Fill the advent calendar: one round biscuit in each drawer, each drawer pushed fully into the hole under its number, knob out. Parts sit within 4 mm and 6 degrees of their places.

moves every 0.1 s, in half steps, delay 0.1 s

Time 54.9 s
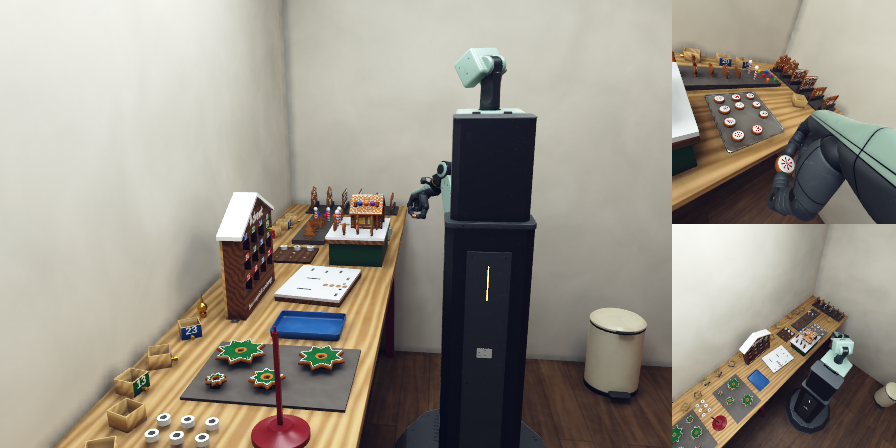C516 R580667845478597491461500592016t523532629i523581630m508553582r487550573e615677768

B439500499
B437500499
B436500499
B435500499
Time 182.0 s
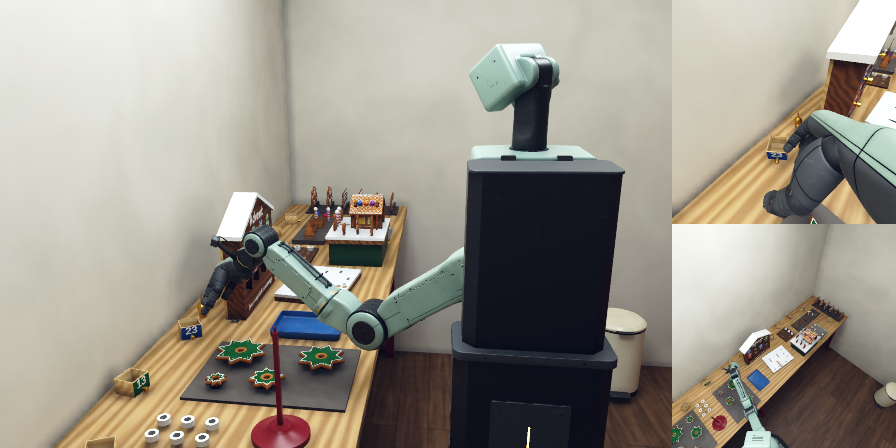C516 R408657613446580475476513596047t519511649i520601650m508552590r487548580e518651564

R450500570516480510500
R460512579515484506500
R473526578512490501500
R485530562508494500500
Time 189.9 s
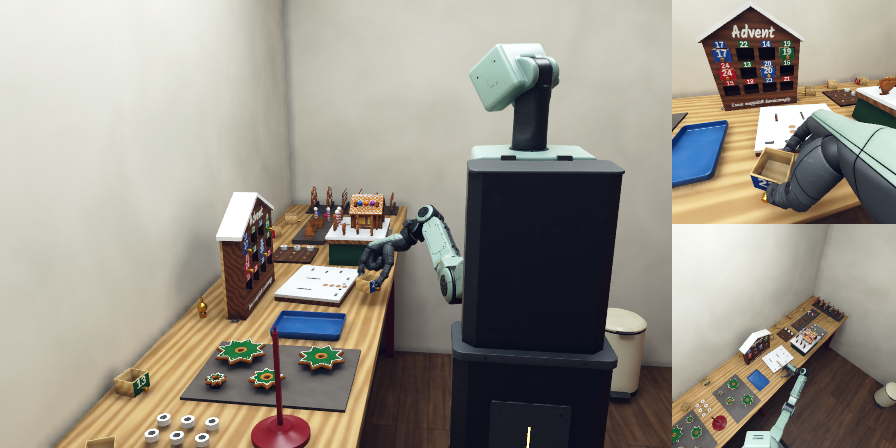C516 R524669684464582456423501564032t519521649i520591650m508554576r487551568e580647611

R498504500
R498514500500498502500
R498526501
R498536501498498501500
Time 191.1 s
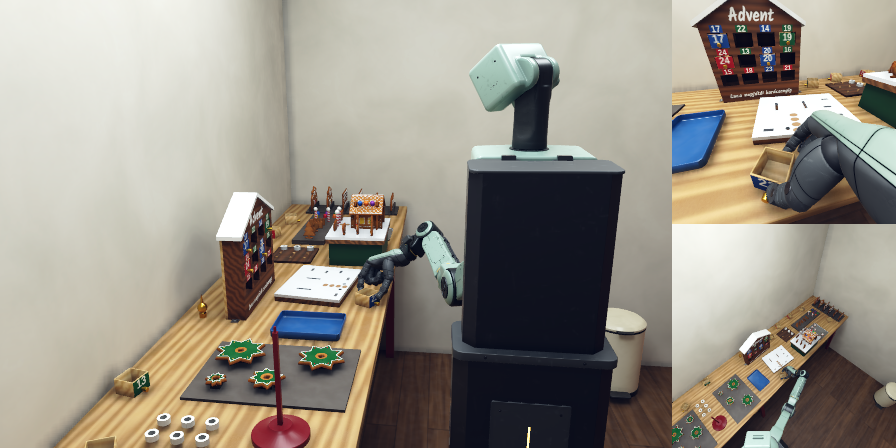C516 R524681684463581454422500563032t519521649i520591650m508554576r487551568e580648610

Rt500514498i501487498
Rt500504501i500499501m500499502
Rt500487502i500512502m500499506r500499503
Rt501477501i500528499m500499510r500499506
Rt500469498i500530497m500501509r500499506
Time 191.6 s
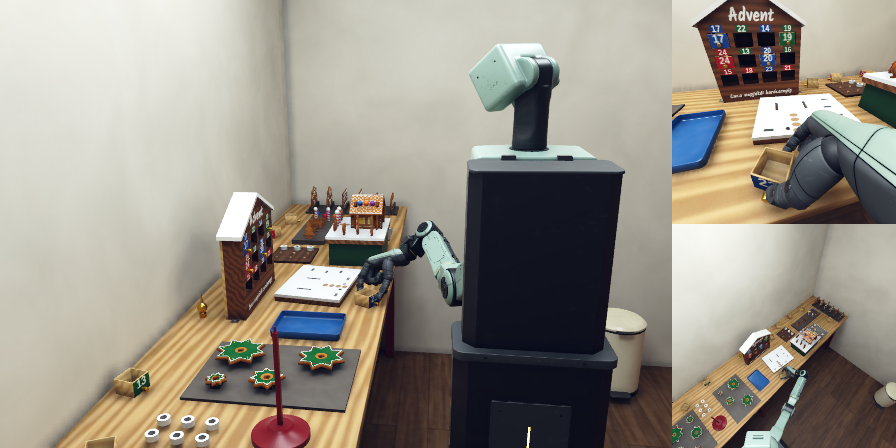C516 R524681684463581454422500563041t519516650i519598652m508553580r487551569e580648610

Rt500478497m500500507r500499507
Rt500487497m500499505r500499506
Rm500499503r500499505
Ri500501500r500499503
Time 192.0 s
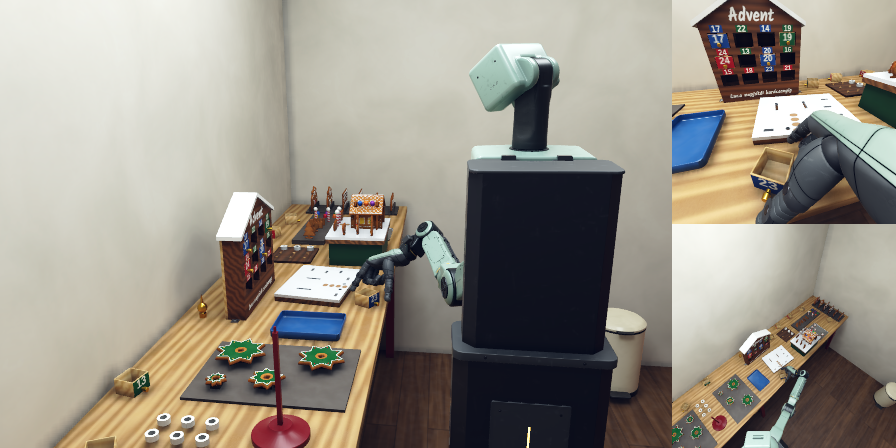C516 R524681684463581454422500563081t519488648i519624648m508553589r487549578e580648610

hold
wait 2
R500490500
R500476500
R500462500
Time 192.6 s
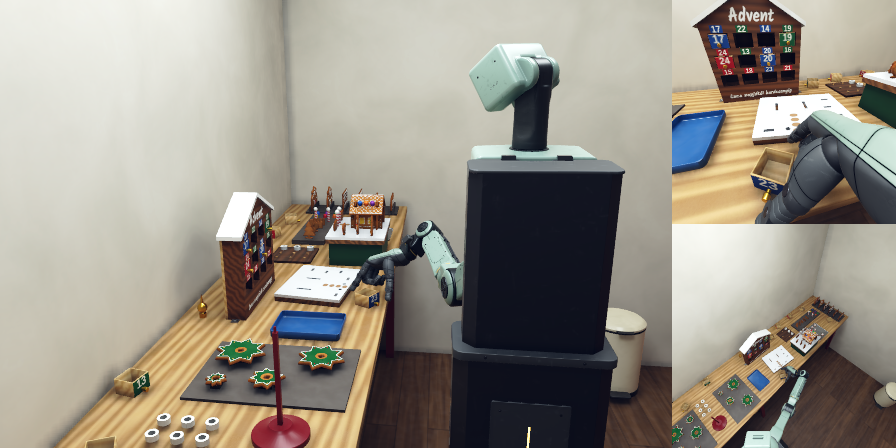C516 R524680684463581454422500563083t519487647i519625648m508553590r487548580e580648610

R504454501t500507502i500498501
R516464502500500498500t500510501i500495501
R533478502503502497500t500513501i500492501
R555494503508504494500t500512500i500491501
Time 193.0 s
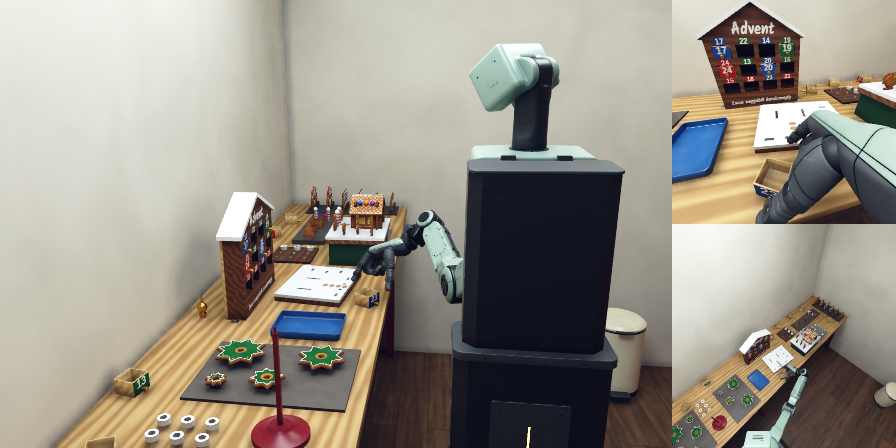C516 R525672685463581455422500563076t520493649i519622649m508553590r487548580e581646611

R577504506511506490500t500511500i500491500
R591508506511508488500t500510499i500490500
R595508507513508489500t500509495i500490500
R585506506511506490500t500511488i500490496
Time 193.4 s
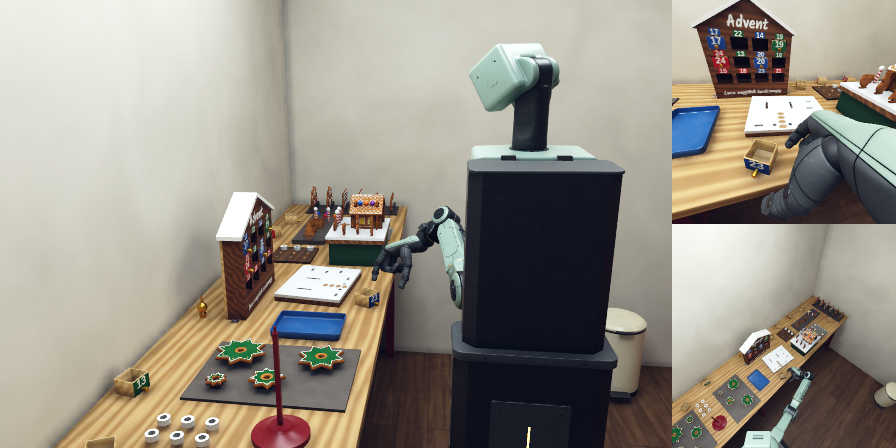C516 R541672686467587463426500567055t520507649i519610650m508553590r487548580e588650609

R569502505509506490500t501511483i500489491
R549502504506504493500t501505490i501490486
R529502501503502497500t502504492i503491485
R512500501t502505496i501498499
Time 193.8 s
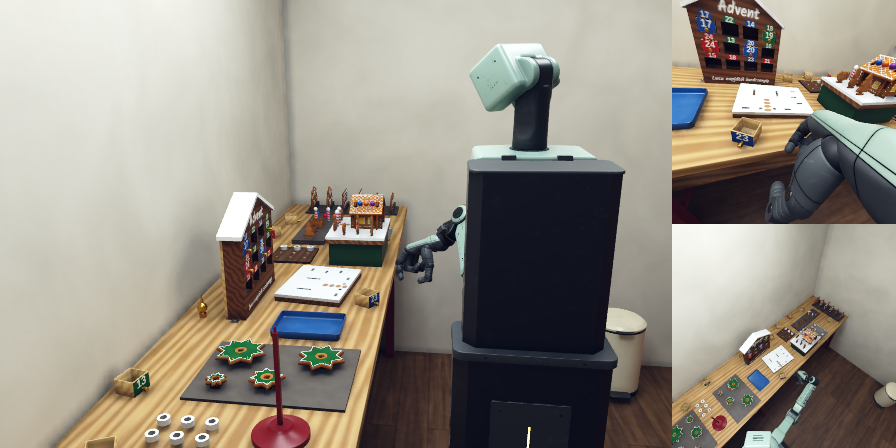C516 R557673688471591471429500570034t521521633i520595641m508553590r487548580e594653606

R504500501500500498500t501508495i499499504m500500498r500500498
Rt500502498i500499496m500500499r499500500
Rm500499500r500500501
Ri501499493m500500501r500500501
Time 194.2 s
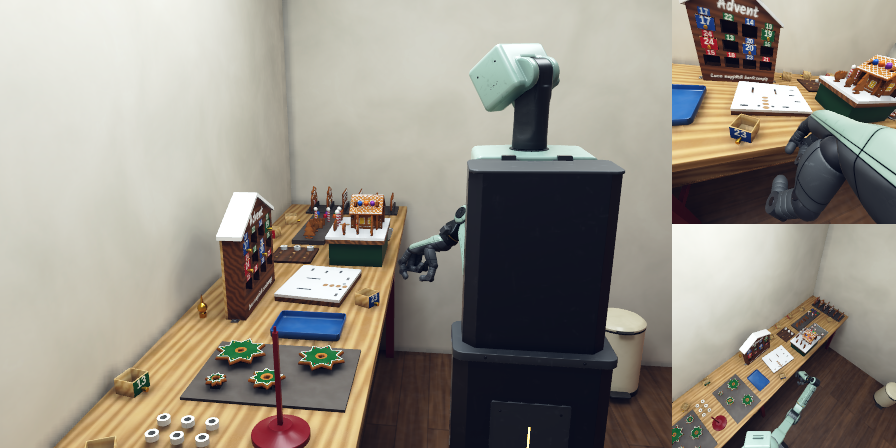C516 R559673688472592472429500571026t522527628i521590637m508553589r487548579e595653606

Rt499500500i500499498
Rt500499500i500498500
B503500500
B508500500
B514500500
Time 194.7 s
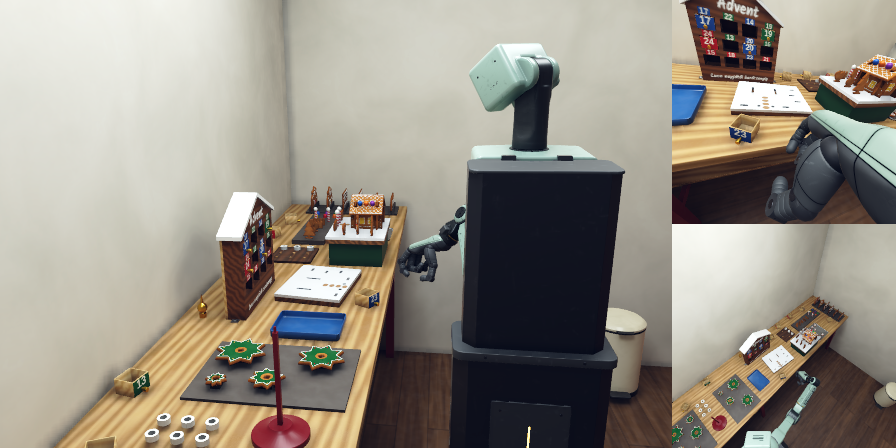C516 R559673688472592472429500571026t522525628i522588630m508553590r487548580e595653606

B520500500
B526500501
B531500501
B535500501
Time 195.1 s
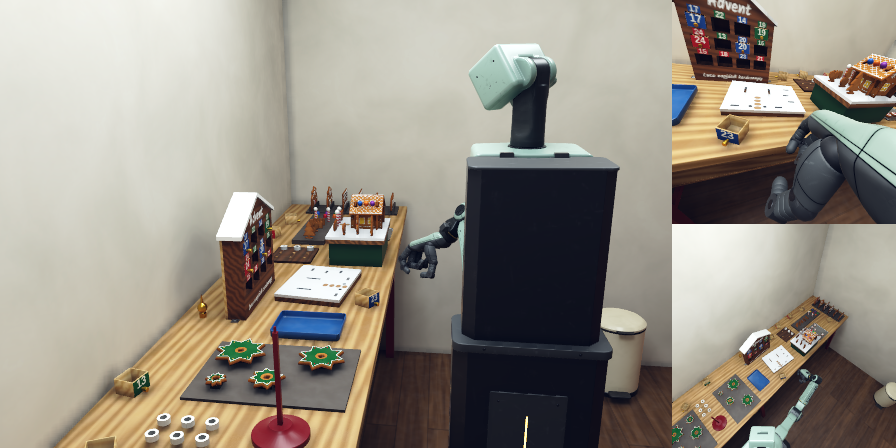C516 R560673696472592472429500571026t522525628i522587630m508553590r487548580e596653615

B540500501
B545500501
B549500501
B552500501
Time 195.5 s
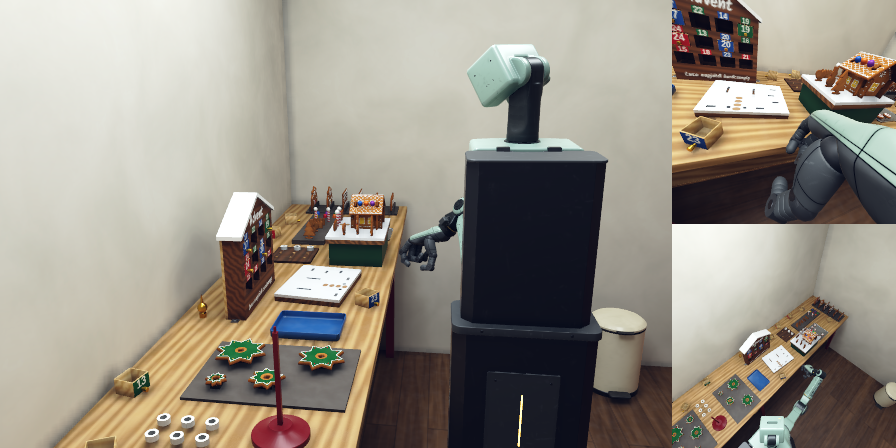C516 R563673714472592472429500570026t522525628i522587630m508553590r487548580e599653632

B555500501
B558500502
B560500502
B562500502
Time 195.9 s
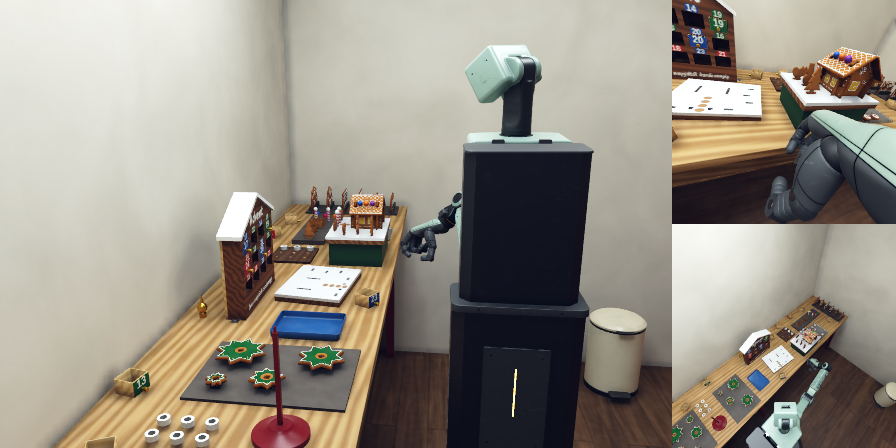C516 R566673738472592471429500570026t522525628i522587630m508553590r487548580e603653657

R500500500 B563500501
B563500501
B563500502
B563500502
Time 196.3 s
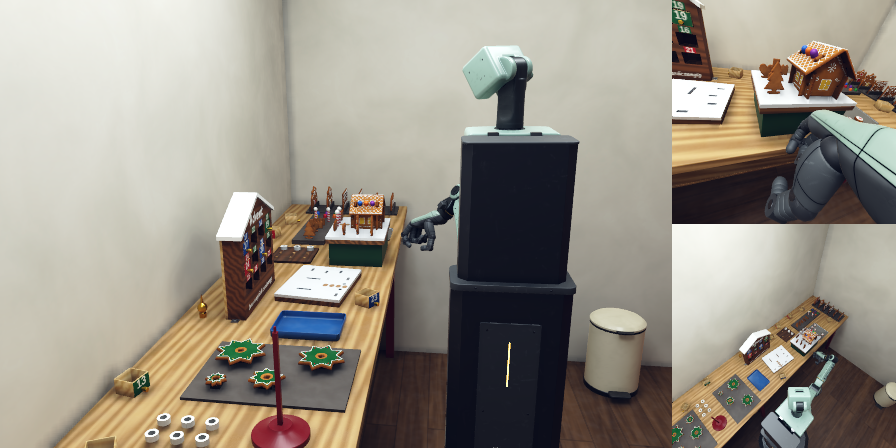C516 R570673766472592471428500570026t522525628i522587630m508553590r487548580e607653684

B562500501
B561500501
B559500502
B556500502
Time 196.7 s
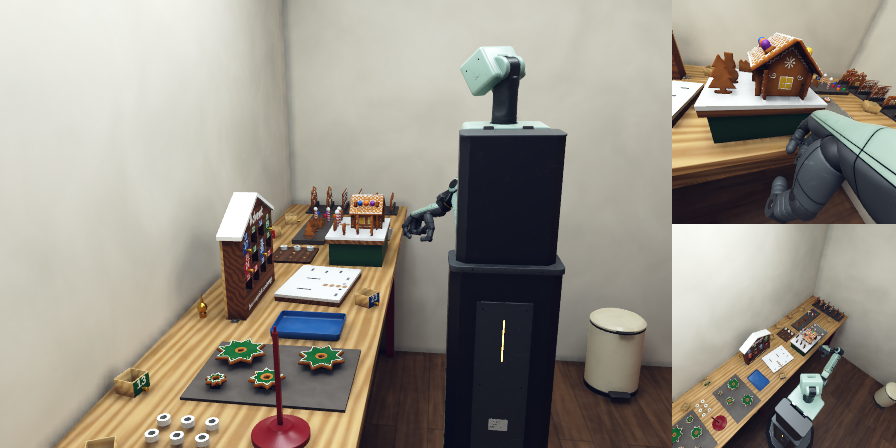C516 R574673793472592471428500569026t522525628i522587630m508553590r487548580e611653712

B553500501
B550500501
B546500501
B541500501
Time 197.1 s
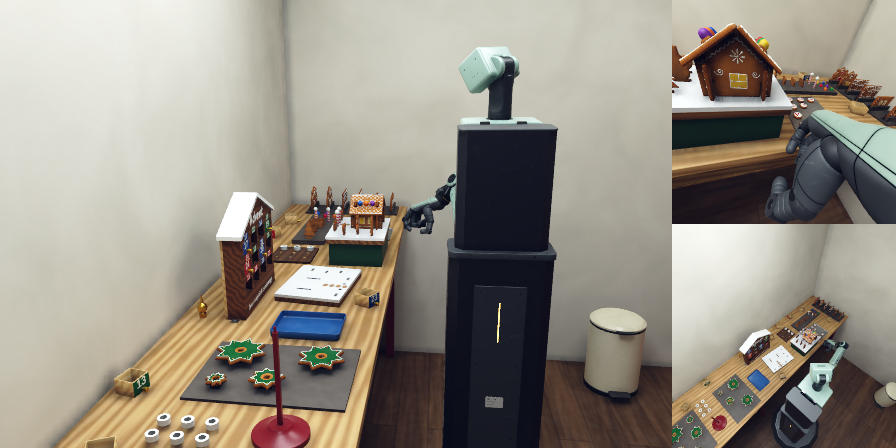C516 R577673817472592471428500569026t522525628i522587630m508553590r487548580e614653736

B537500501
B532500501
B527500501
B521500500
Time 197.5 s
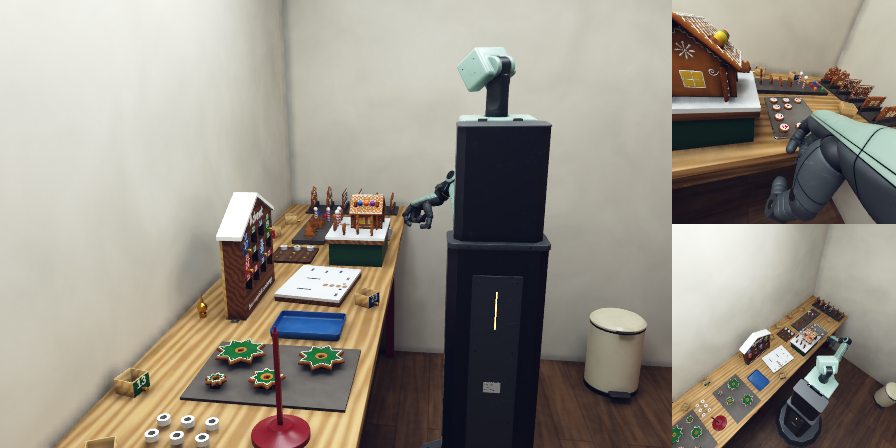C516 R579673834473592471428500569026t522525628i522587630m508553590r487548580e616653753

B516500500
B510500500
B505500500
hold
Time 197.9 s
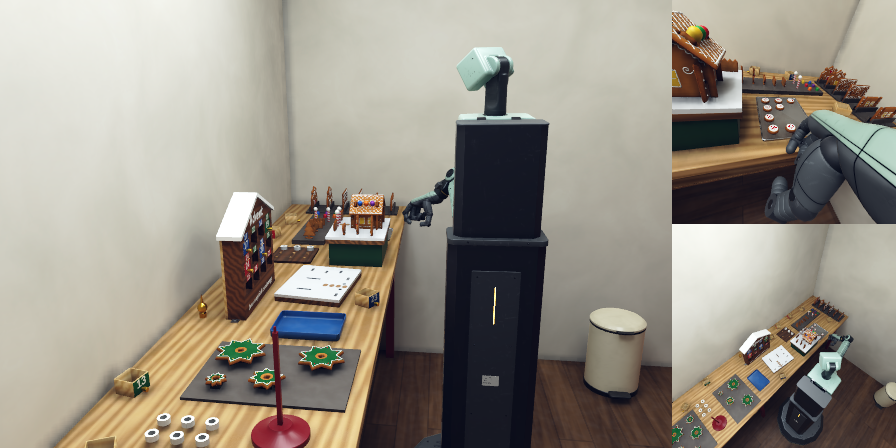C516 R580673841473592471427500569026t522525628i522587630m508553590r487548580e617653760

hold
hold
hold
R492500506502502499500
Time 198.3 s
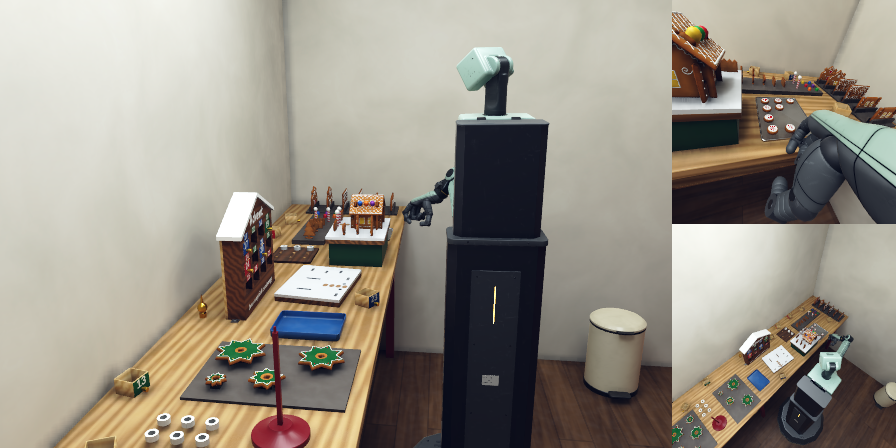C516 R580673841473592471427500569026t522525628i522587630m508553590r487548580e617653761

R483500512505504495500
R465500524509506490500
R448500537514508487500
R433500545517512481500
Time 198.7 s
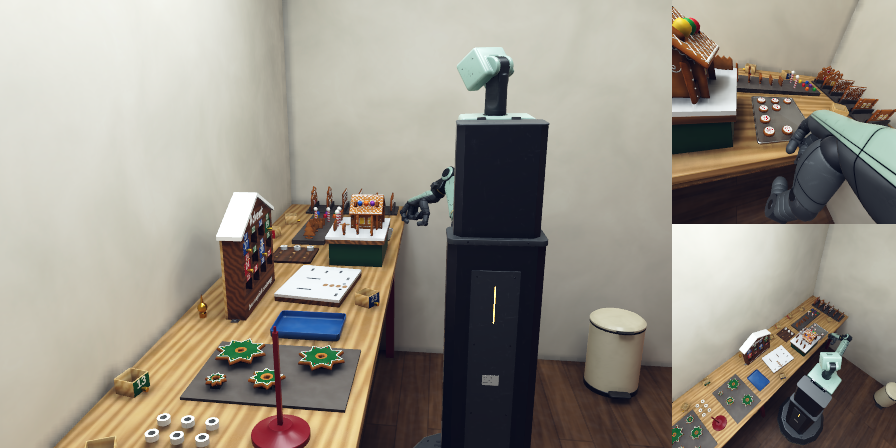C516 R576673845475594475430501571026t522525628i522587630m508553590r487548580e614653761

R426500552520516478500
R423496555522516479500
R423496553520514478500
R433498545517512480500
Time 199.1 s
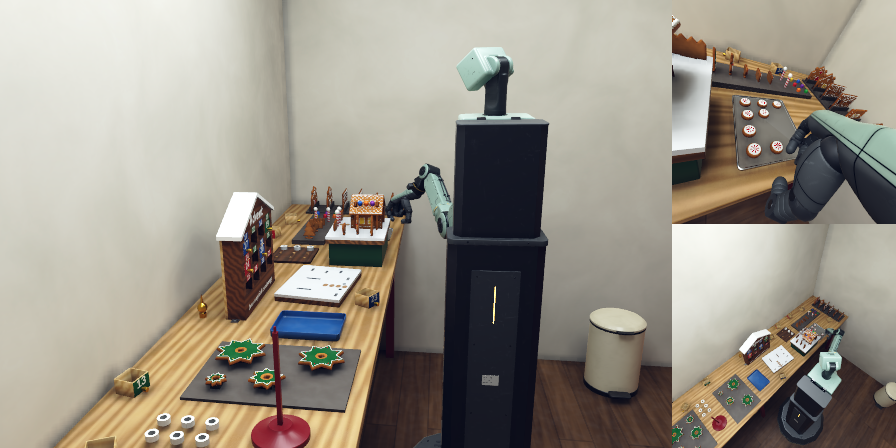C516 R561674857488599490437501578026t522525628i522587630m508553590r487548580e602649763

R450504537514510485500
R472516522510506492500
R487528509505502495500
R497530503
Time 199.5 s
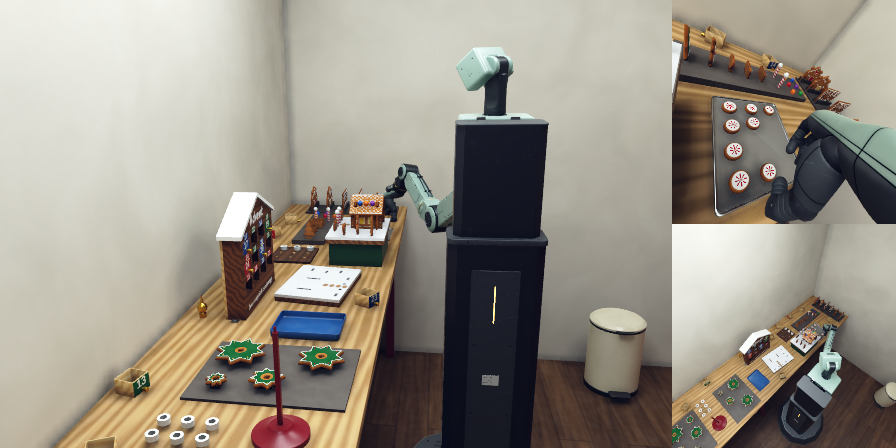C516 R550675865499600499443500582026t522525628i522587630m508553590r487548580e593644765

R500524500
R500514498
hold
hold
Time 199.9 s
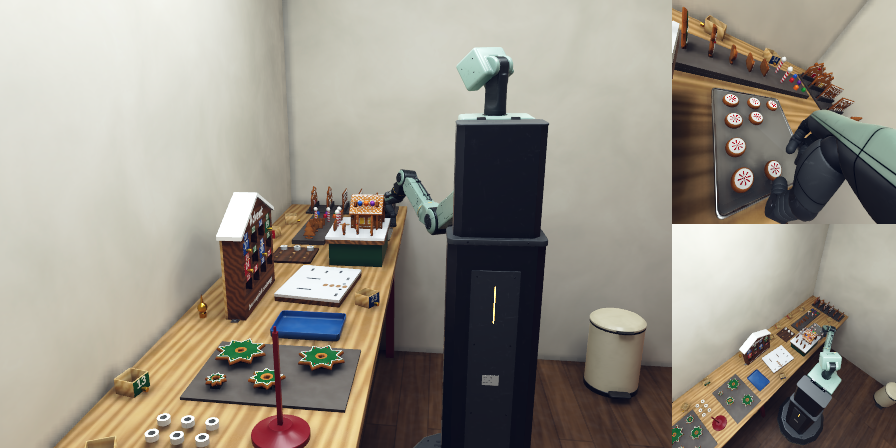C516 R550680865500600500443501582026t522525628i522587630m508553590r487548580e592646763

hold
R500504500
R500510502
R500522500
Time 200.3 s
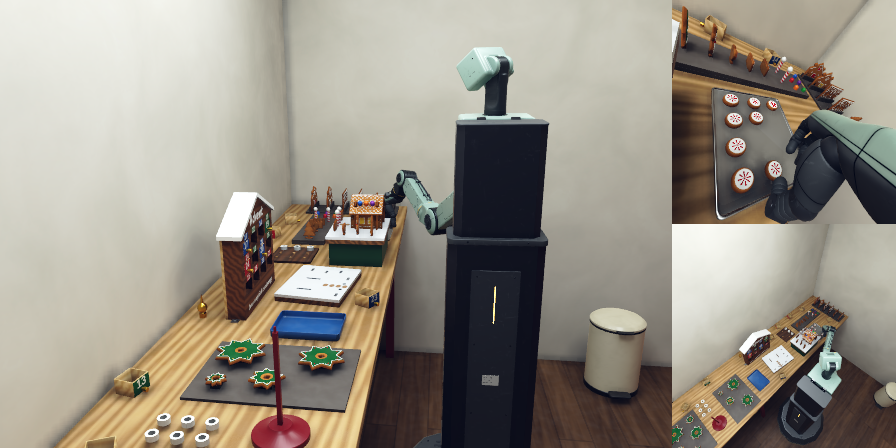C516 R549681865500600500443500582026t522525628i522587630m508553590r487548580e592646763

R498530500500502502500
R498532500
R500530500
R500524500
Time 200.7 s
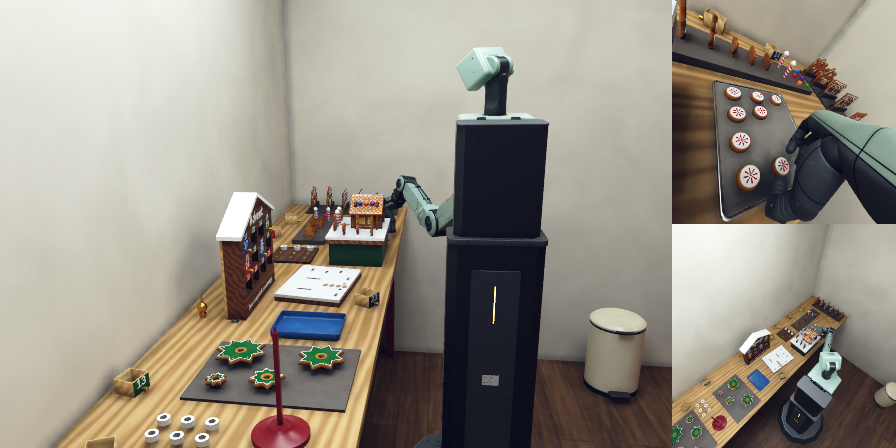C516 R549687865500600500444500583026t522525628i522587630m508553590r487548580e592647762

R500516500
hold
hold
Rt500501500i500498500
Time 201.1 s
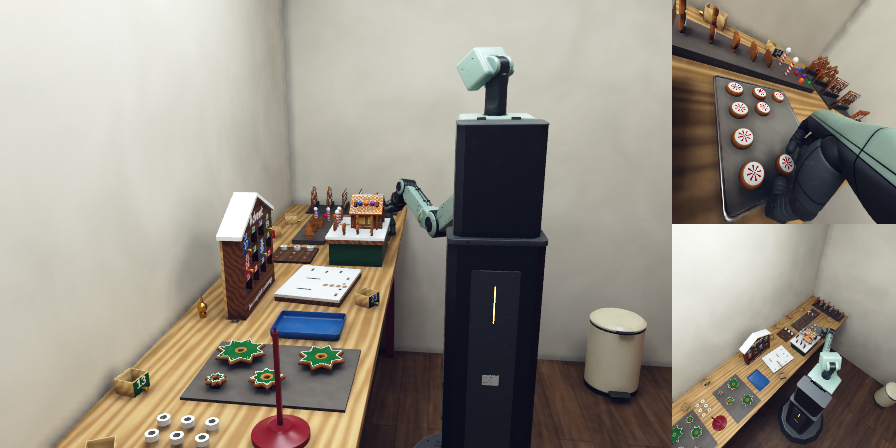C516 R549690866500600500444500583026t522525628i522587630m508553590r487548580e593648762

Rt500505500i501495500
Rt500508500i501492500
Rt500510500i501495500
Ri500496501
Rt500496500i500499500
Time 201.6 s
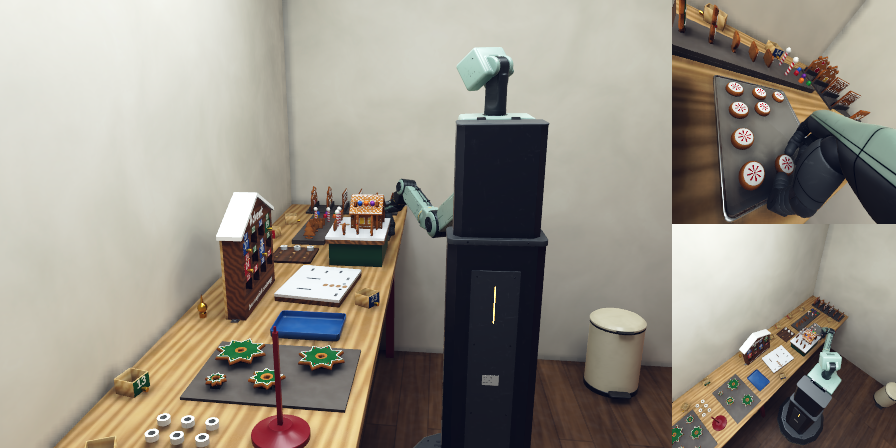C516 R549690866499600500444500583016t522532629i523581630m508553590r487548580e593648762

Rt500497499i500497499m500500497r500500497
Rm500499496r500500496
Rt500502500
Ri500498500m500500496r500500496
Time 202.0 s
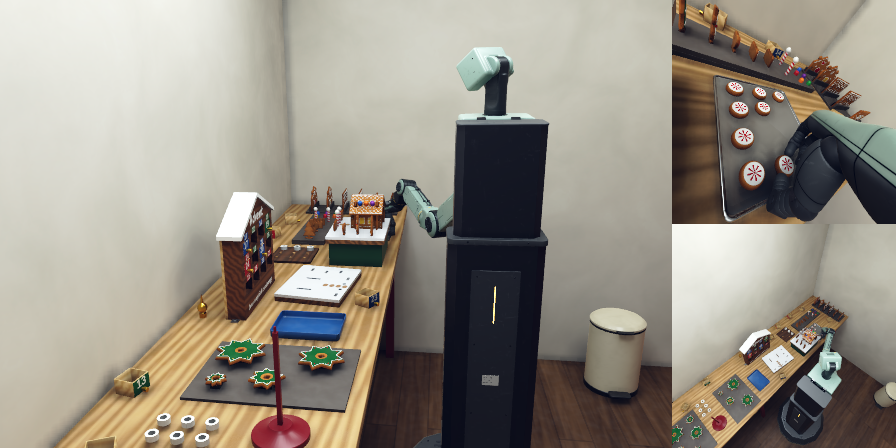C516 R549690866499600500444500583017t522529628i523579629m508552587r487548577e593648762

Rm500500496
Rt500502500i500497500m500500496r500501497
hold
Rm500501498r500501498
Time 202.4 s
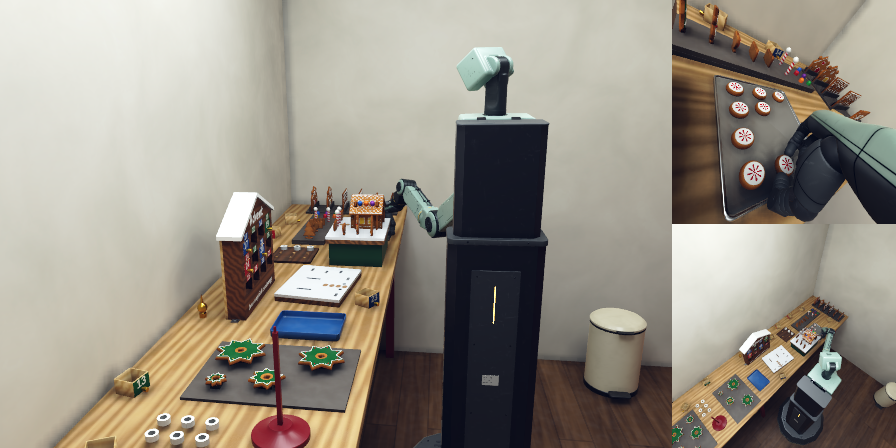C516 R549690866499600500444500583016t522531629i523579630m508552582r487549573e593648762

R500502500
R500500500
R500496500
R500494500
R500490500
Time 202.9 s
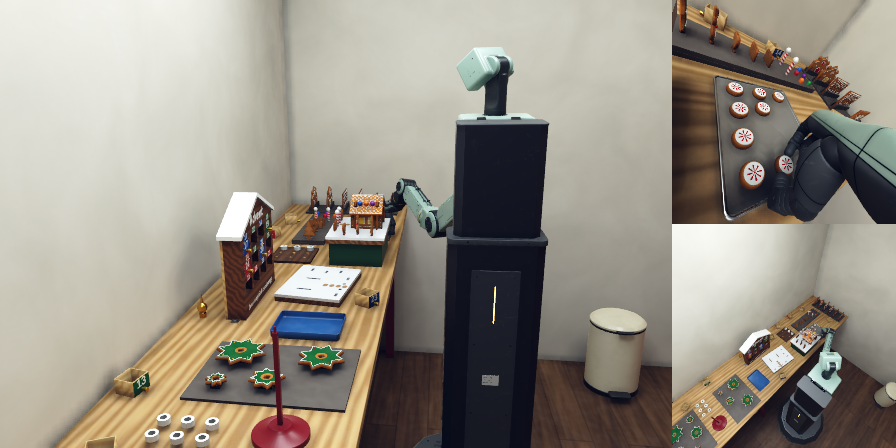C516 R549689865500600500444500583016t522531629i523580631m508553580r487550571e593648762

R500484500
R502464500
R502444499
R508426492500502500500
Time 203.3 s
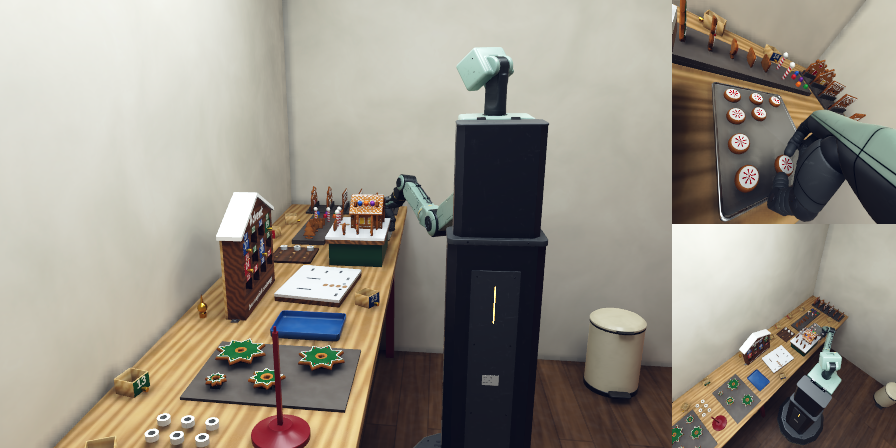C516 R549683866499600500444500583016t522531629i523580631m508553580r487550571e592647762

R514416483500506500500
R523418473500508500500
R532430463500510500500
R543456451498514500500
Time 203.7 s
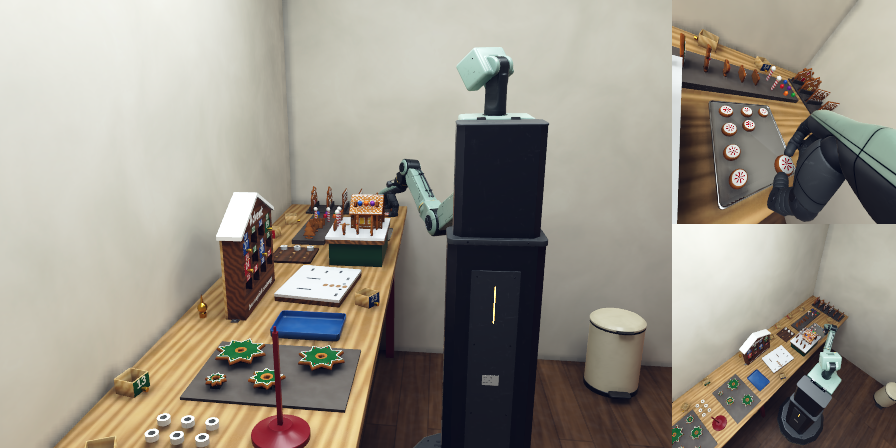C516 R553666861499600501448499585016t522531629i523580631m508553580r487550571e593647763

R554480439498518500500
R560494430498520500500
R563502427496522499500
R560514430496522499500
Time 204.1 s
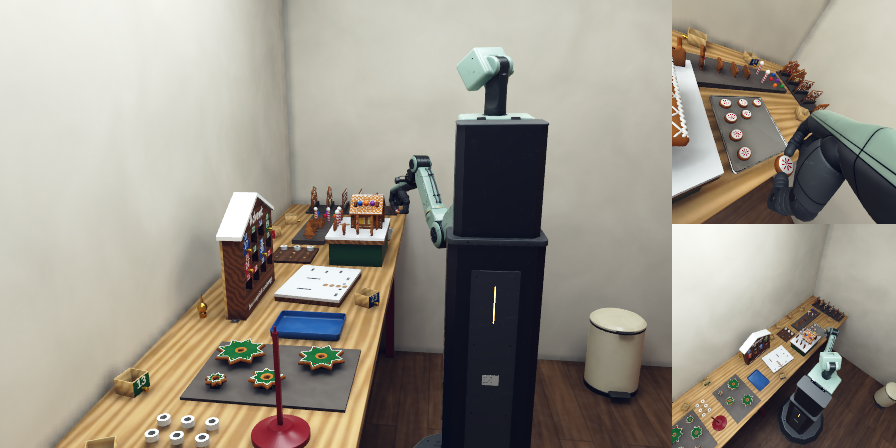C516 R565661847499600501461498592016t522531629i523580631m508553580r487550571e597656756

R555526437499518498500
R543538451499514498500
R532546463496512499500
R520540476
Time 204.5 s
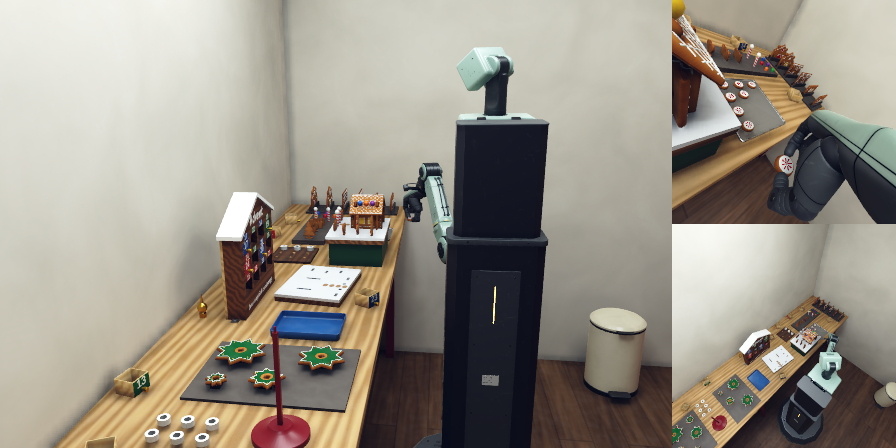C516 R576667834499600501473499596016t522531629i523580631m508553580r487550571e601667745

R511526488498504500500
R505512495
hold
hold
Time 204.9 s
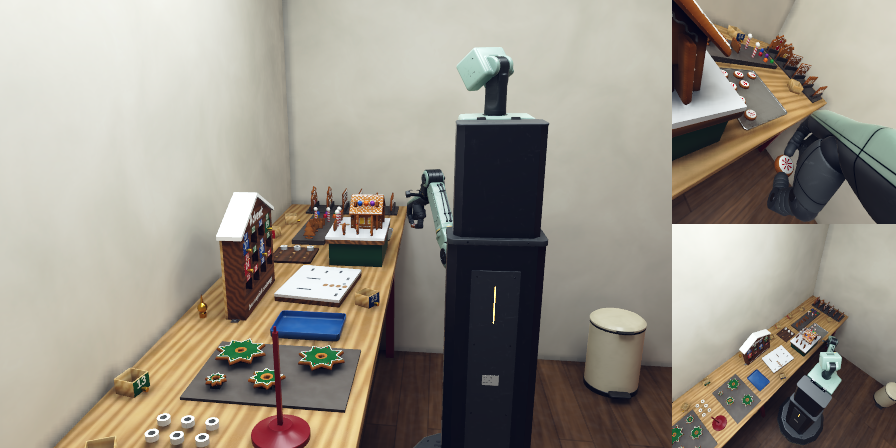C516 R579672832499600500476500597016t522531629i523580631m508553580r487550571e603671740

hold
hold
R498500500
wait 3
B499500500
B494500500
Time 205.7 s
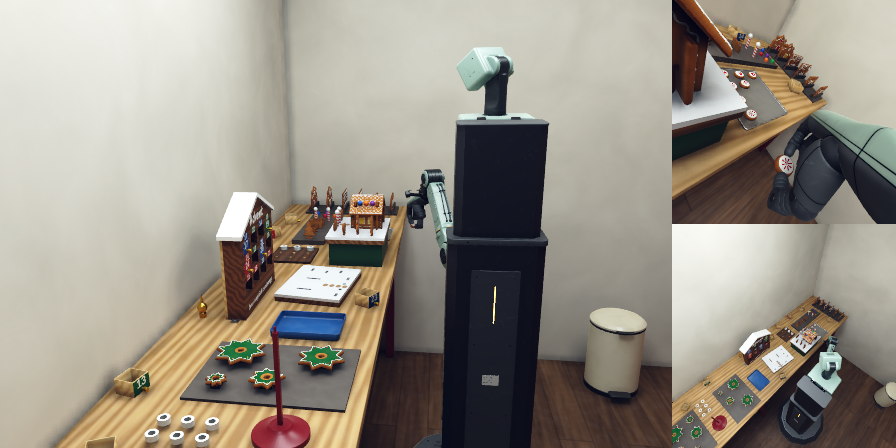C516 R578672832500600500476500597016t522531629i523580631m508553580r487550571e603671740

R500500500 B488500500
B482500499
B476500499
B470500498
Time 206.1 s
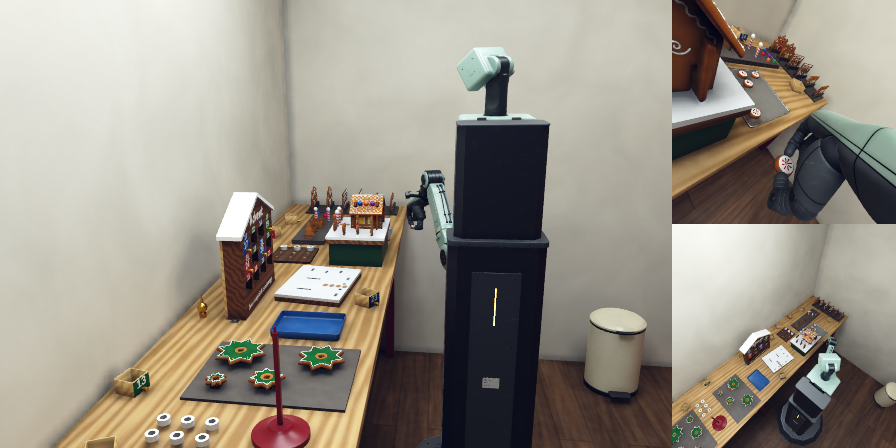C516 R578673827500600500476500597016t522531629i523580631m508553580r487550571e602671735

B465500498
B460500498
B455500498
B451500497
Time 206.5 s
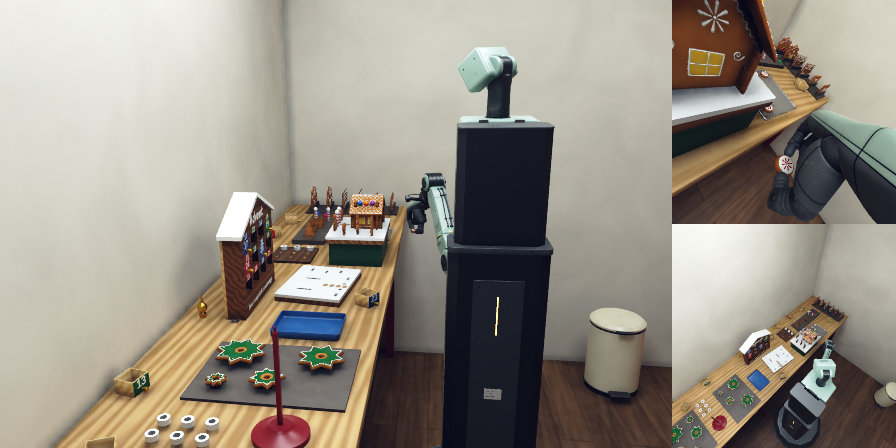C516 R576672812499600500477500597016t522531629i523580631m508553580r487550571e600671720

B447500497
B444500497
B441500497
B439500497
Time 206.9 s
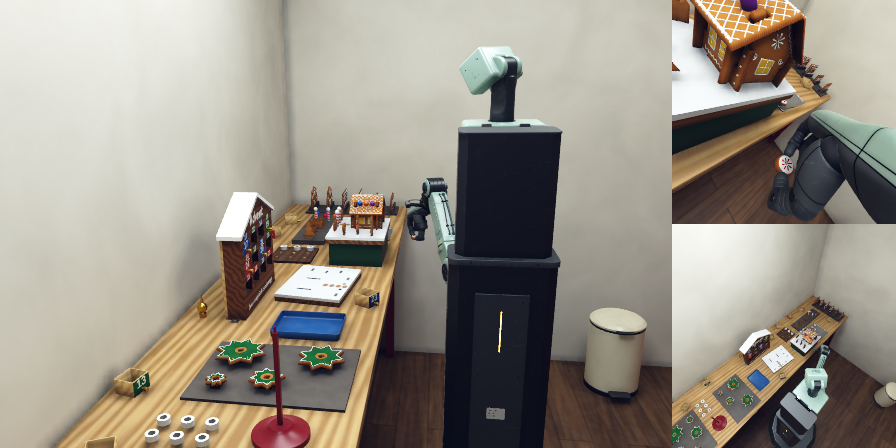C516 R574672789499600500477500597016t522531629i523580631m508553580r487550571e597671697

B438500497
B437500497
B437500497
B437500497
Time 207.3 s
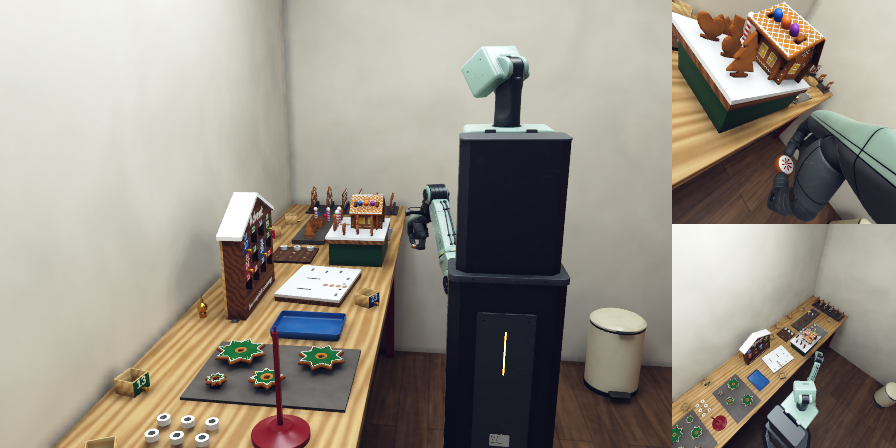C516 R571672762500600500478500598016t522531629i523580631m508553580r487550571e593671669

B438500497
B440500497
B443501497
B445501497
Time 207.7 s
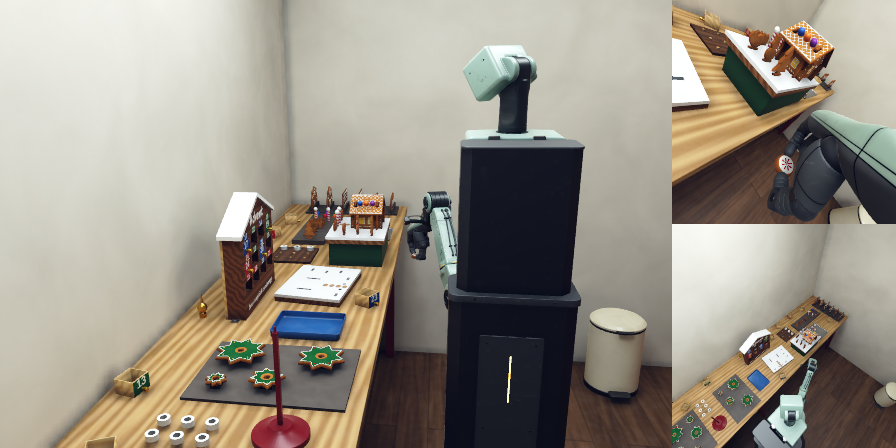C516 R567672734500600500479500598016t522531629i523580631m508553580r487550571e589671642

B448500499
B452500500
B456500498
B460500498
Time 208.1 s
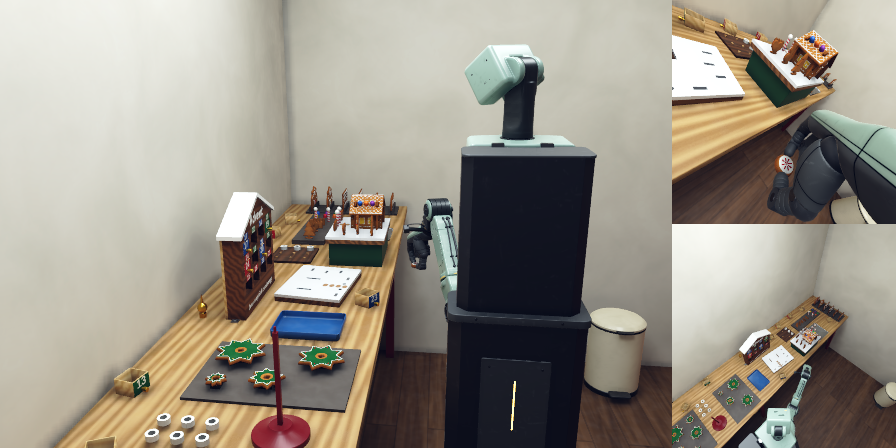C516 R564672712500600500480500598016t522531629i523580631m508553580r487550571e585671619

B466500498
B472500498
B477500499
B482500499
